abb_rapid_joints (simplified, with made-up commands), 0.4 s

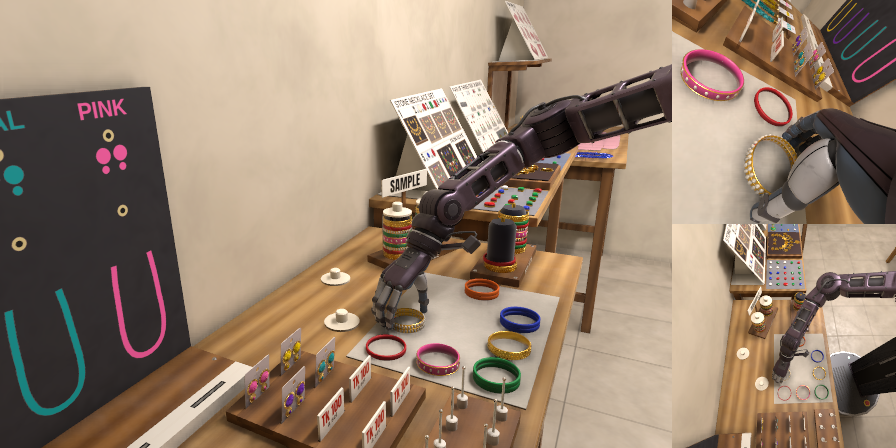R joints 68 34 -100 76 86 -28 -15, 546 -73 16, 0 0 -100, 58 82 0, 73, tips 13 -4 105, 18 82 105, 3 82 105, -11 82 102, -23 82 89. Torso joints 674. Base. Camera 388 688 454, 33 -89 -32, -94 -34 -4
MoveAbsJ [67.8,33.5,-100.0,75.6,86.4,-28.1,-15.5], v10, fine, tool0;
g_MoveTo 73.5;
Set_thumb [12.6,-3.8,104.5];
Set_index [17.6,82.3,105.0];
Set_middle [3.3,82.3,105.2];
Set_ring [-10.8,82.5,102.3];
Set_little [-23.1,82.0,88.9];
Set_torso [673.6];
Set_base [0.0,0.0,0.0];

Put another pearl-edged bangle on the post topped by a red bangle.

g_MoveTo 59.7;
Set_thumb [12.7,3.7,104.7];
Set_index [17.5,74.0,105.1];
Set_middle [3.4,73.8,105.1];
Set_ring [-10.8,75.0,102.3];
Set_little [-23.1,76.3,91.1];
Set_base [0.0,0.2,0.0];
